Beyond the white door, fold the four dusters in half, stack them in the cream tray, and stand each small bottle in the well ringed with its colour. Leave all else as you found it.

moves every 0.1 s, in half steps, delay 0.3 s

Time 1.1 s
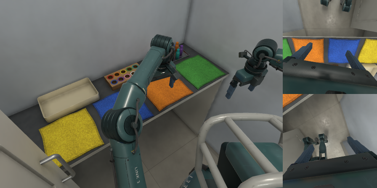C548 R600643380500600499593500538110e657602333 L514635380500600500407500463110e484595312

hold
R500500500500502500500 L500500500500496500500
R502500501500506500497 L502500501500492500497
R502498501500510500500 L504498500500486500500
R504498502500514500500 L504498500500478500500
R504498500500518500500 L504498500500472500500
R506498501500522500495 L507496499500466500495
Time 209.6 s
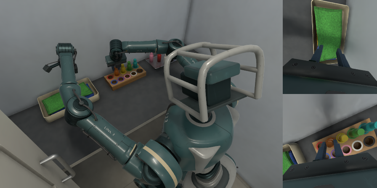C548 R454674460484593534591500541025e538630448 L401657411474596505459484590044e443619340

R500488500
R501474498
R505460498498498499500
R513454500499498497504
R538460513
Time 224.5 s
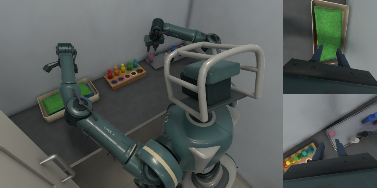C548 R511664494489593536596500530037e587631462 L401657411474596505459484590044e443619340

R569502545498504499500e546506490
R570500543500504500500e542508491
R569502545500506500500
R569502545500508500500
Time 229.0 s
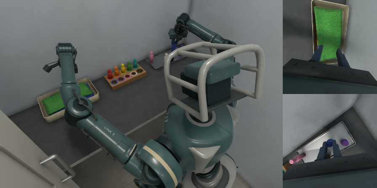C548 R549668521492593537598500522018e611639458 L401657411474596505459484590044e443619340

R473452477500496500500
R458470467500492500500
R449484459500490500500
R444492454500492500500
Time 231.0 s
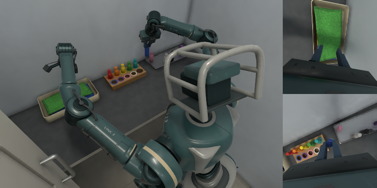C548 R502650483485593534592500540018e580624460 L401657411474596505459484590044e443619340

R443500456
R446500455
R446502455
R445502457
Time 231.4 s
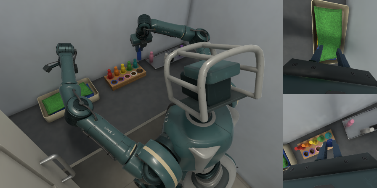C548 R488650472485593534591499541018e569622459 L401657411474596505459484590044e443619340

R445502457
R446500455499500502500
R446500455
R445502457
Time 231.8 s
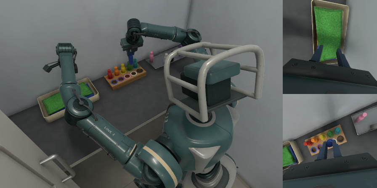C548 R476651463485593534591499541018e557621455 L401657412474596505459484590044e443619340

R445502457
R445502457
R447506458
R455522464500500500500
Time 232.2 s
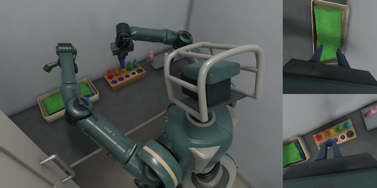C548 R465651453485593534591500541018e546619449 L401657411474596505459484590044e443619340

R465538471
R481548485
R494548495
R500544500
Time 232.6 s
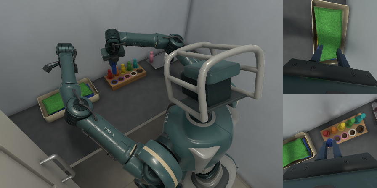C548 R454654444485593534591500541018e535620441 L401657411474596505459484590044e443619340

R499536502
R500528500
R500520500
R500510500e502496501
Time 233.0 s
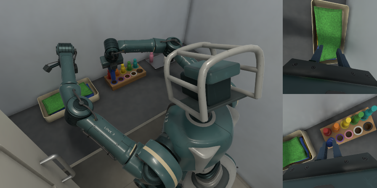C548 R452664443484593534591500541018e533624442 L401657412474596505459484590044e443619340

hold
hold
hold
hold
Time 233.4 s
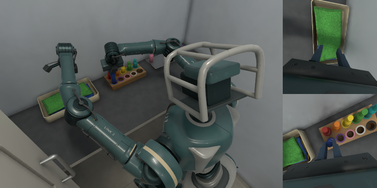C548 R452668443485593534591500541018e533626443 L401657412474596505459484590044e443619340

R503502499
R503506499
R501510498
R500510500
R500510500
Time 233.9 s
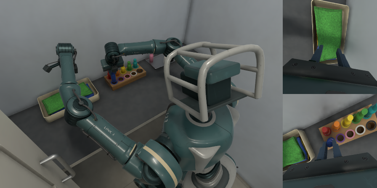C548 R452668443485593534591500541018e533625443 L401657411474596505459484590044e443619340

R500510500
R500512500
R500510500
R500510500
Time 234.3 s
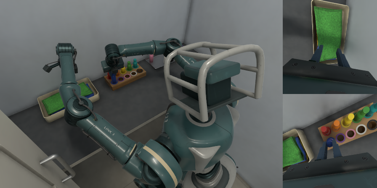C548 R453670443485593534591500541018e533626443 L401657411474596505459484590044e443619340

R500510500
R500510500
R500510500
R500510500
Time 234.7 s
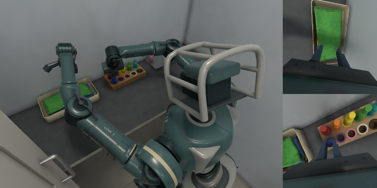C548 R453673443485593534591500541018e533627444 L401657411474596505459484590044e443619340

R500510500
hold
R500500500
hold
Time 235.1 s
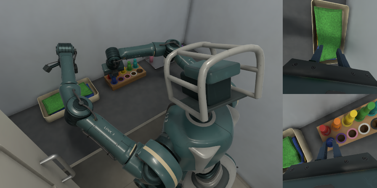C548 R453675443484593534591500541018e533628444 L401657411474596505459484590044e443619340

hold
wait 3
R500500500500500500515
hold
hold
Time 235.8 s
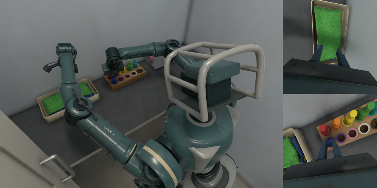C548 R453675443485593534591500541018e533628444 L401657411474596505459484590044e443619340

hold
hold
hold
R501488498
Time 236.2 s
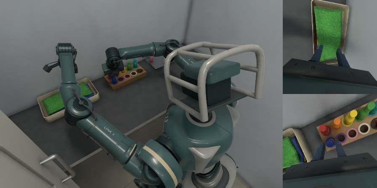C548 R453675443485593534591500541033e533628444 L401657411474596505459484590044e443619340

R501476498
R505460498
R513454500500500500504
R535460514
R556474530502502501500
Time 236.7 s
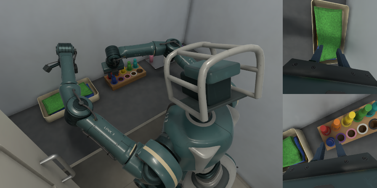C548 R453671443485593534591500541033e533627444 L401657411474596505459484590044e443619340

R568486544500506500500
R569494547500506500500
R568500549501506498500
R568500549
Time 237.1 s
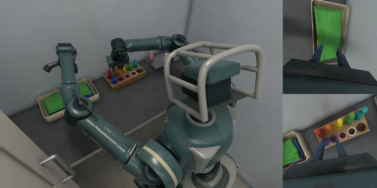C548 R462664447484592535591500540037e540623447 L401657412474596505459484590044e443619340

R568500549500504500500
R570500548500504500500
R570500548500504500500
R568500549500504500500
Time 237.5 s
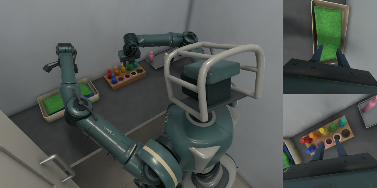C548 R475663456486593535593500537037e554624455 L401657411474596505459484590044e443619340

R568500549
R570500550501504498500
R570500548
R569500547500504500500
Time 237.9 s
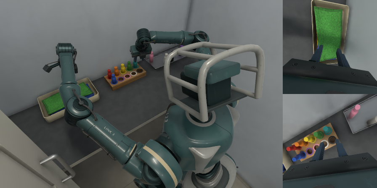C548 R492664468487592536594500534037e570626460 L401657411474596505459484590044e443619340

R568500549500504500500
R568500549e563508496
R570500548499502497500
R570500548498504499500
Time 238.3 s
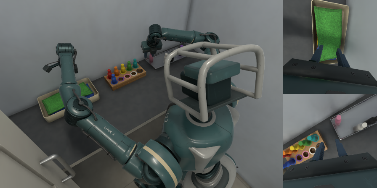C548 R507664478487592536595500532037e585629462 L401657411474596505459484590044e443619340

R570500548500504500500
R569500547500504500500
R569500547501504498500
R568500549501504498500
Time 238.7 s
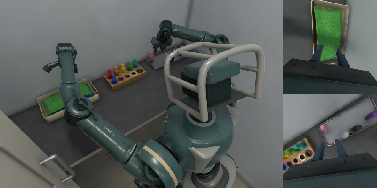C548 R520664487489593536595500530037e598632461 L401657411474596506459484590044e443619340

R570500550500504500500
R570502548500504500500
R569502547500504500500
R569500547500504500500
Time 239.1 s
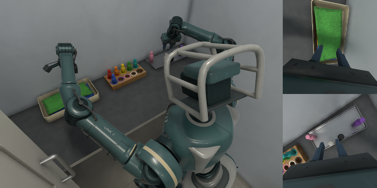C548 R536663499490593536596500528037e609636459 L401657411474596505459484590044e443619340

R568500549500506500500
R566504548501508498500
R555510543
R543514535
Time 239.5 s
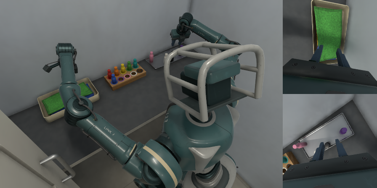C548 R550664508490593536597500525037e617639456 L401657411474596505459484590044e443619340

R528518526
R515518516
R506512507
R501504503
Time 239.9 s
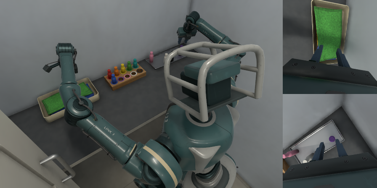C548 R562665518492593537598500522037e620641454 L401657411474596505459484590044e443619340

hold
hold
R498506499
R497512501499500502500
R497520501
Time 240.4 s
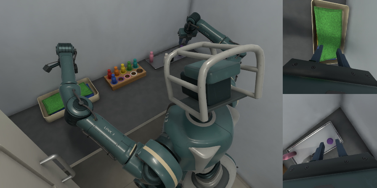C548 R564668520492593537598499522037e621642453 L401657411474596505459484590044e443619340

R497524501
R497528503
R498528504
R499522502
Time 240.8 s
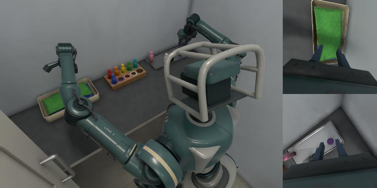C548 R563670520492593537598500522037e622642453 L401657411474596505459484590044e443619340

R500514500
hold
R500502500
R500500500500500500494
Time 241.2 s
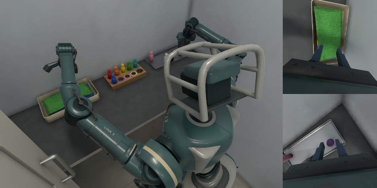C548 R563676521492593537598500522037e622644453 L401657412474596505459484590044e443619340

hold
hold
R500500500500500500494
hold
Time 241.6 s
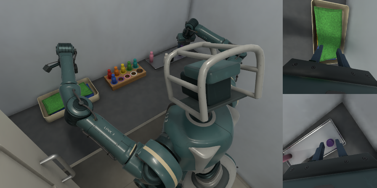C548 R563677521492593537598500522037e622644453 L401657411474596505459484590044e443619340

R500500500500500500494
hold
R500500500500500500494
hold
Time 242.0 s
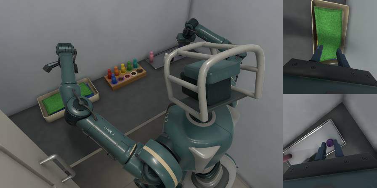C548 R563677521492593536598500522025e622644453 L401657411474596505459484590044e443619340

R500500500500500500494
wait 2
R500492500
R500482500
R498472499
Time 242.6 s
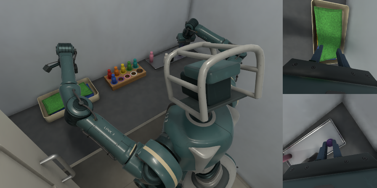C548 R563677521492593536598500522018e622644453 L401657411474596505459484590044e443619340

R498466499
R500456500e493482501
R500446500
R501436498
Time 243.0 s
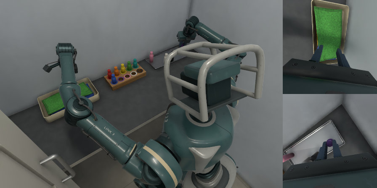C548 R563674521492593537598500522018e622643453 L401657411474596505459484590044e443619340

R495434496
R482442487500496500500
R465454475500494500500
R450472466500492500500
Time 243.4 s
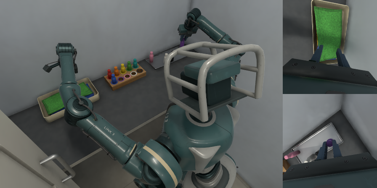C548 R563662521492593537598500522018e619639454 L401657411474596505459484590044e443619340

R441486460500490500500
R440494457500492500500
R440494457500492500500
R439494456499492502500
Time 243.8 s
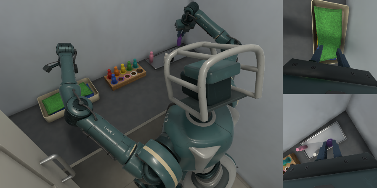C548 R556652516490593536597500526018e615636456 L401657411474596505459484590044e443619340

R439496456499494502500
R440496459500494500500
R440496459500494500500e469478505
R440496457500494500500e469482505
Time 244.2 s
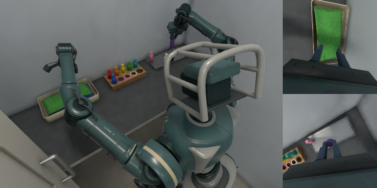C548 R541651505487593535595501532018e610634458 L401657411474596505459484590044e443619340

R440496457500494500500e464482506
R440498457500494500500e462486507
R440498459500494500500e460486506
R438498458499494502500
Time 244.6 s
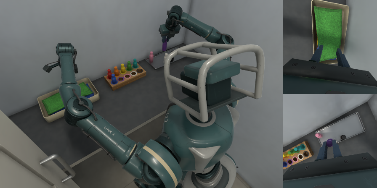C548 R530650497486593535593500536018e603630459 L401657411474596505459484590044e443619340

R439498456499494502500
R440500457
R440500459500498500500
R440500459
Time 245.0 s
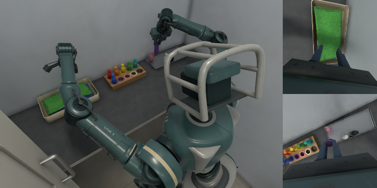C548 R517650488485593534592500540018e594627460 L401657411474596505459484590044e443619340

R440500457
R440500457
R440500459
R440500459
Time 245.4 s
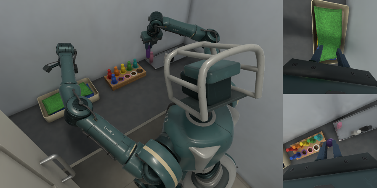C548 R502650477484593534591500541018e583624461 L401657411474596505459484590044e443619340

R440500457
R440502457e445484481
R440502459
R440500459
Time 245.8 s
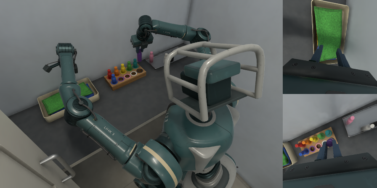C548 R491650469484593534591500541018e570622459 L401657411474596505459484590044e443619340

R440502457
R440502457
R442506458
R449520463
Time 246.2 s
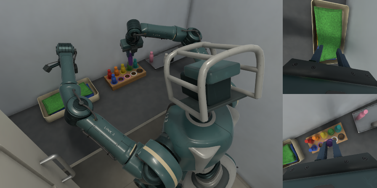C548 R476650459484593534591500541018e558619454 L401657412474596505459484590044e443619340

R458536472
R474548484
R492550494
R500546500
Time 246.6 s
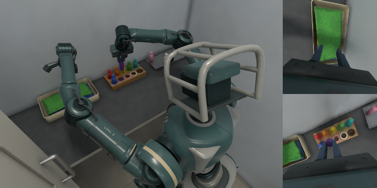C548 R464653451484593534591500541018e545618448 L401657411474596505459484590044e443619340

R499538502
R500530500
R500520500
R500510500
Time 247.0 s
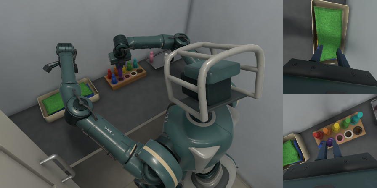C548 R462662449484593534591501541018e543623449 L401657412474596505459484590044e443619340

hold
hold
hold
hold
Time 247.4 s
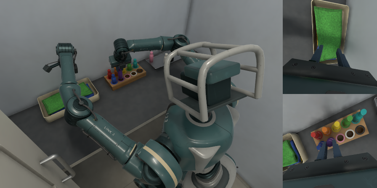C548 R462667449484593534591501541018e543625450 L401657411474596505459484590044e443619340

R500500500
R501504498
R501508498
R500510500
R500510500
R500510500
R500510500
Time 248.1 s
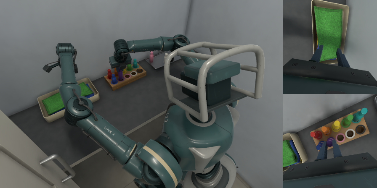C548 R462668449484593534591500541018e543625450 L401657411474596505459484590044e443619340

R500510500
R500510500
R500510500
R500510500
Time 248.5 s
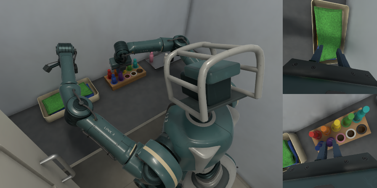C548 R462671449484593534591500541018e543627450 L401657411474596505459484590044e443619340

R500510500
R500510500
R500510500
R500510500
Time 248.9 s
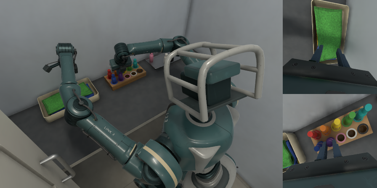C548 R462673449484593534591501541018e543628451 L401657411474596505459484590044e443619340

hold
hold
R500504500499500497515
hold
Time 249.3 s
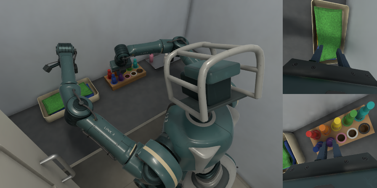C548 R462675449484593534591501541018e543629451 L401657411474596505459484590044e443619340

hold
hold
hold
hold
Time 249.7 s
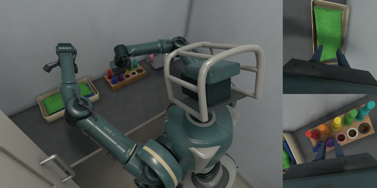C548 R462675449485593534591500541031e543629451 L401657411474596505459484590044e443619340

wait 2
R503488499
R503474499
R505458498
R510452502501498503503
R528458521
